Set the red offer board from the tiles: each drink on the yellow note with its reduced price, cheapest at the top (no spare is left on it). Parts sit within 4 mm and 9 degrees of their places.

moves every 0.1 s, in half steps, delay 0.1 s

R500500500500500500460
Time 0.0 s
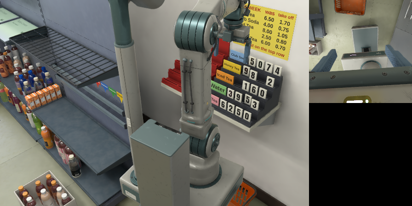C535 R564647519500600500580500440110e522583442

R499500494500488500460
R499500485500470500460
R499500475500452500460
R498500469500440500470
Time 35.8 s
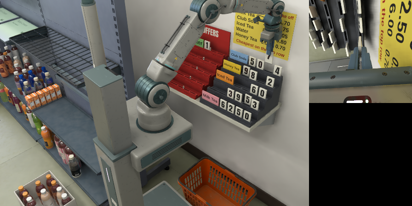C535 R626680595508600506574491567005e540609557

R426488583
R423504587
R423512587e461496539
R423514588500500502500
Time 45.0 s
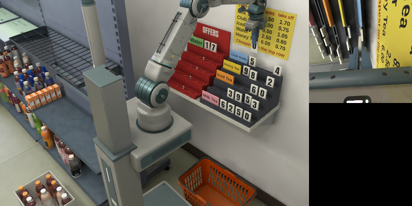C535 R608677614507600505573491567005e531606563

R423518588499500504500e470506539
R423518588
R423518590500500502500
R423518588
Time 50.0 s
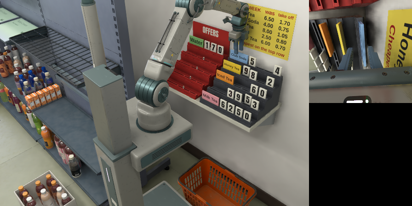C535 R598697627508600506573490567033e529610571

hold
hold
hold
hold
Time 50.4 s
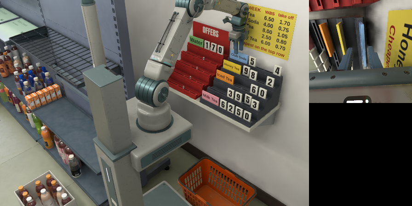C535 R598697627508600506573490567033e529610571

hold
hold
R502502500
R504510503
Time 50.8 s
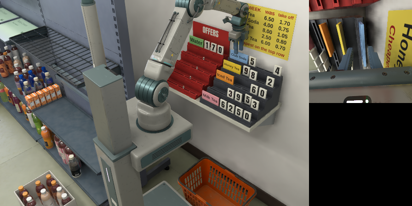C535 R598697627508600506573490567033e529610571

R505520503
R505526503
R504522503
R502514502
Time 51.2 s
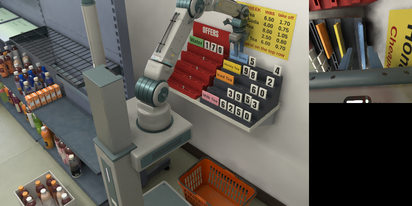C535 R599701628508600506573490567033e531612572

R500508500
hold
R500502500
R500500500500500500467
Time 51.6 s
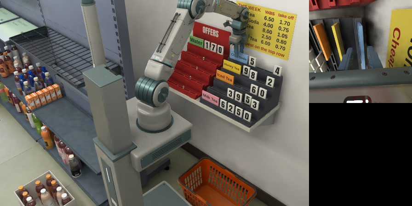C535 R599702628508600506573490567033e531612573

hold
hold
hold
hold
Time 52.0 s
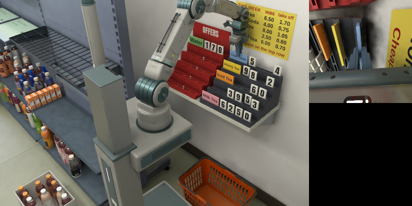C535 R599702628508600506573490567005e531612573

hold
R498488500
R496472497
R495450495
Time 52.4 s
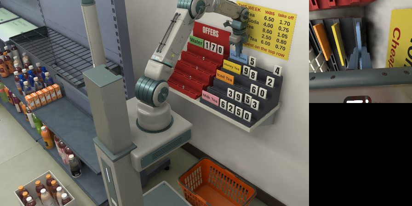C535 R599701628508600506573490567005e530611572

R493434496
R476424509
R456428524500500502500
R434456544498500502500
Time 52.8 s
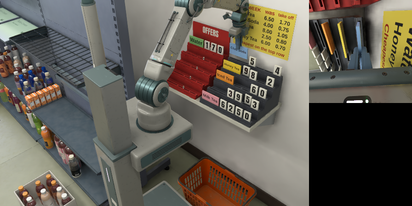C535 R596688629508600506573490567005e526607569

R423488560497500504500
R415514568497500504500
R414520570497500504500
R415522568497500504500
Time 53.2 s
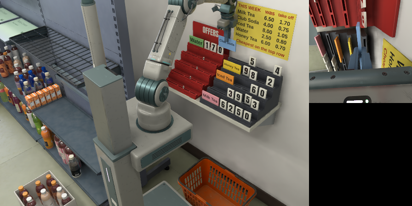C535 R580686641506600504574493567005e520607575

R415522568497500504500e467520542
R415524568497500504500
R415522568497500504500
R415522567497500504500
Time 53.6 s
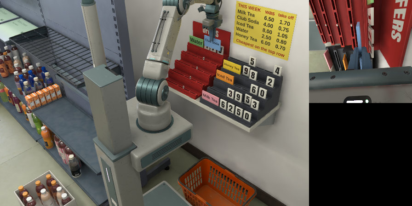C535 R563690655504600502574496568005e514612583

R417524567497500504500
R417528567497500504500
R424530562
R439534549500500502500
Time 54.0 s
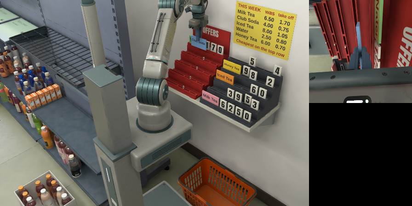C535 R546696669502600500574499568005e509619592

R459536532500500502500
R478532516
R493526507
hold
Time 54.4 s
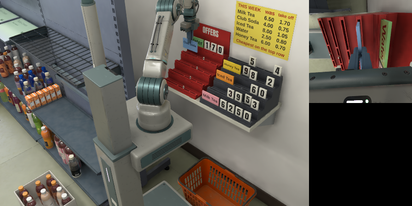C535 R539702675501600499574500568005e507624596

R500504500
hold
hold
R502510498
R502522498
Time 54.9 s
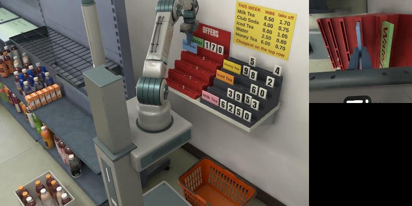C535 R539704675501600499574500568005e507624596

R500528500
R500526500
R500526500
R500526498
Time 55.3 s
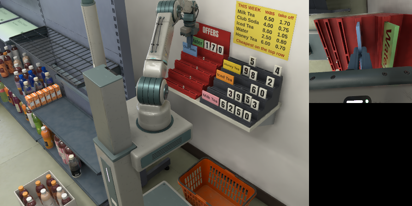C535 R539710675501600499574500568005e508626597

R500516500
R500506500
hold
hold
R500500500500500500520
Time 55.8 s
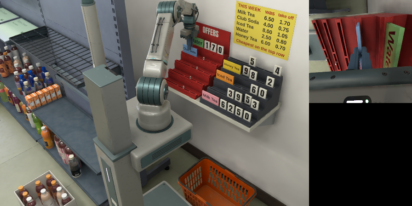C535 R539712675501600499574500568005e508626597

hold
hold
hold
hold
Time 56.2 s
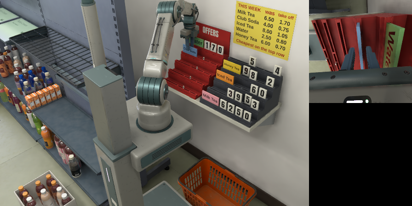C535 R539712675501600499574500568025e508626597

hold
hold
hold
hold
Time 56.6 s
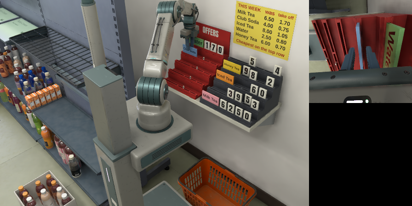C535 R539712675501600499574500568025e508626597

hold
R500486498
R503472495
R512458480
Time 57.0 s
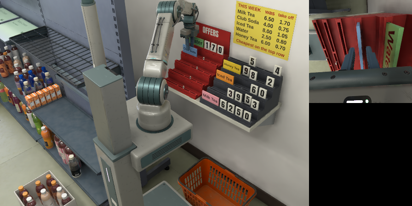C535 R539709675501600499574500568025e508625597

R522456462e498460471
R540468433
R551488410
R561506398
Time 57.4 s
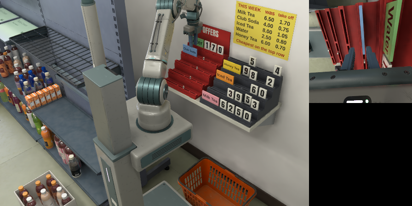C535 R546703663501600500574500568025e509615588

R562514396
R559516398
R559516398
R561516398
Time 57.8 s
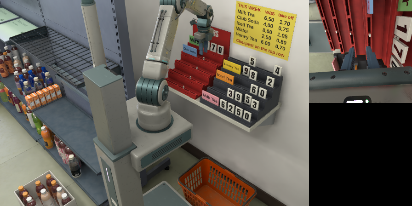C535 R558707641500600500574500568025e514607577

R561516398e519478459
R559516400
R559516400
R559516398
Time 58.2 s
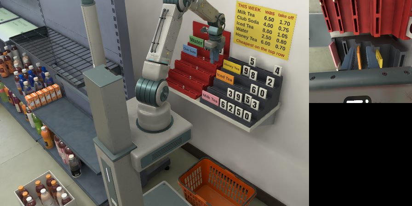C535 R570710621500600500574500568025e518603569

R562516396
R559516398
R559516398
R559518398
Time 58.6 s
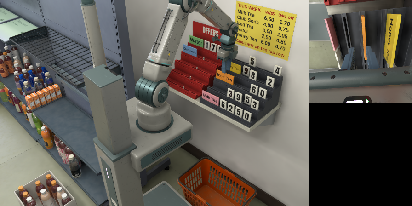C535 R582713600500600500574500568025e524601560

R561518398e532500472
R561518398e532504472
R559516400
R559518398
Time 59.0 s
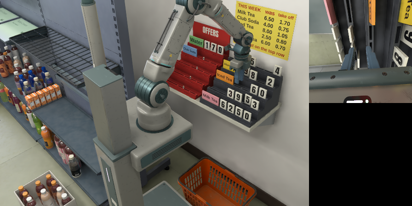C535 R594717579500600500574500568025e531602554

R559518402
R552524415
R541528431
R526530454
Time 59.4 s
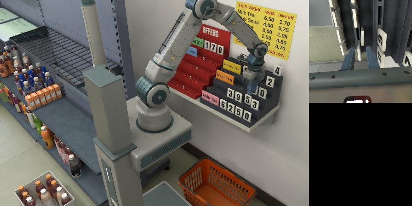C535 R604722562500600500574500568025e540605547

R515526475
R506516491
hold
R498502500
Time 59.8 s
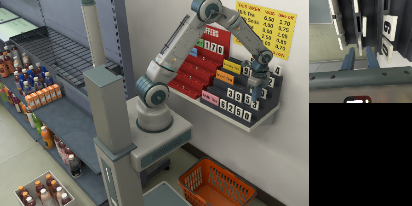C535 R606725558500600500574500568025e543606546

hold
R500500500
R500506500
R500518500
R500526502
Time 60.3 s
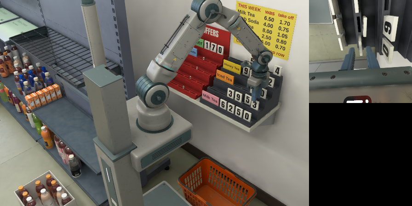C535 R606726558500600500574500568025e544607547

R500528502
R498520500
R498514498
R500506500
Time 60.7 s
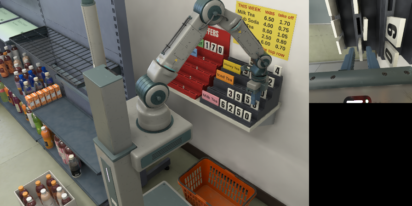C535 R606731558500600500574500568025e546609547

hold
hold
R500498500500500500475
hold
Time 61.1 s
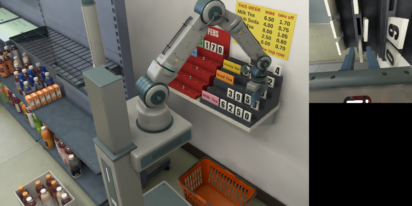C535 R606732558500600500574500568019e546609547

hold
hold
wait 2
R500488500
R500472500
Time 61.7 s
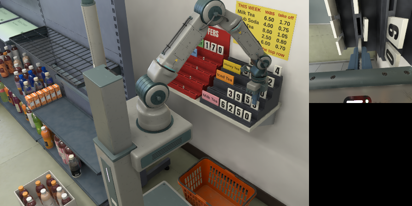C535 R606731558500600500574500568005e545609547

R500448500
R500428500e464470495
R496408507
R487400522
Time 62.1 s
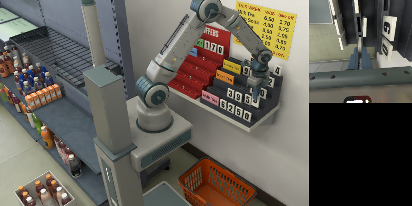C535 R606720559500600500574500568005e539603546

R471418551
R458446577
R448472598
R445486603
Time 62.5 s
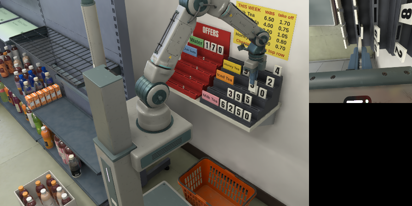C535 R600705570500600500574500567005e529598548

R445492603
R444494605
R444494605
R445494603e475506544
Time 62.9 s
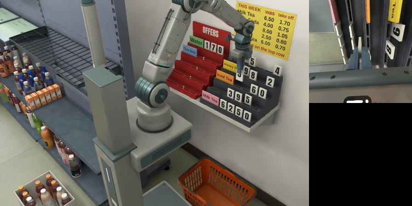C535 R588703591500600499574500567005e524598555

R446494603
R445494603
R445494603
R445494603
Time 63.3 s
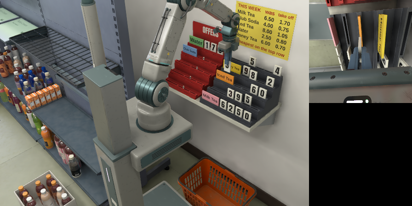C535 R577702612500600499574500567005e519600564

R445494603
R445494603
R445492603
R445494601
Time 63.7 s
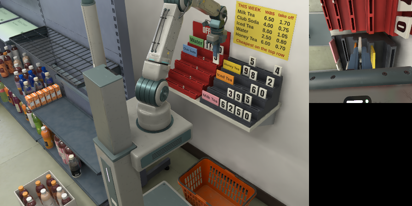C535 R567701633500600499574500567005e516605573

R447496600
R450498596e481540555
R457506581
R465514562
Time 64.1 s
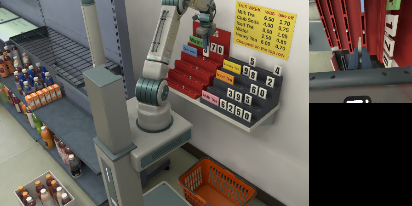C535 R556700653500600499574500567005e513613584

R483520533
R496520511
R500514500
hold
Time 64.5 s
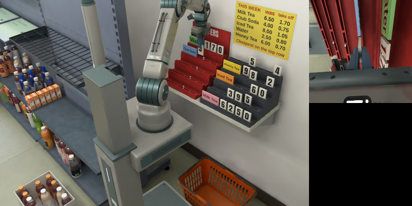C535 R553704660501600499574500568005e513616587

hold
hold
R500510500
R500522500
R500528500
